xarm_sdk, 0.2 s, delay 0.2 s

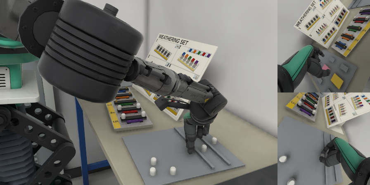R 443 -285 23, 0 0 -100, 48 88 0, 3, tips 14 33 124, 16 57 125, 7 43 71, -10 40 63, -21 40 57. L 371 386 155, 0 0 -100, -86 50 0, 35, tips 15 -12 124, 15 -81 126, 7 -43 74, -10 -40 66, -21 -39 60. Base. Camera 65 -768 413, 39 85 -35, 91 -41 0
right.set_servo_cartesian([443.5, -284.8, 23.3, 180.0, 0.3, 151.1])
right.set_gripper_position(23)
right.move_thumb(14.5, 32.6, 124.0)
right.move_index(16.0, 57.0, 124.8)
right.move_middle(6.7, 43.3, 71.0)
right.move_ring(-9.8, 40.1, 62.7)
right.move_little(-21.0, 39.5, 56.8)
left.set_servo_cartesian([371.0, 385.6, 155.1, -179.9, 0.0, -120.3])
left.set_gripper_position(310)
left.move_thumb(14.9, -12.2, 124.3)
left.move_index(15.4, -81.2, 125.7)
left.move_middle(6.6, -43.3, 73.9)
left.move_ring(-9.8, -40.4, 65.8)
left.move_little(-21.4, -38.9, 59.6)
base.move(0.0, 0.0, 0.0)

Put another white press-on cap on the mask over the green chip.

right.set_servo_cartesian([437.6, -258.8, 75.6, 179.9, 0.3, 150.2])
right.set_gripper_position(0)
right.move_thumb(15.8, 43.9, 120.7)
right.move_index(17.4, 46.9, 121.1)
right.move_middle(6.7, 43.4, 67.0)
right.move_ring(-9.8, 40.3, 58.7)
right.move_little(-20.9, 40.3, 53.4)
left.set_servo_cartesian([370.9, 385.7, 155.2, -179.9, 0.0, -120.3])
left.set_gripper_position(313)
left.move_thumb(15.1, -11.8, 124.3)
left.move_middle(6.6, -43.3, 74.0)
left.move_ring(-9.9, -39.9, 65.2)
left.move_little(-21.2, -38.9, 59.6)
base.move(-0.1, 0.0, 0.0)
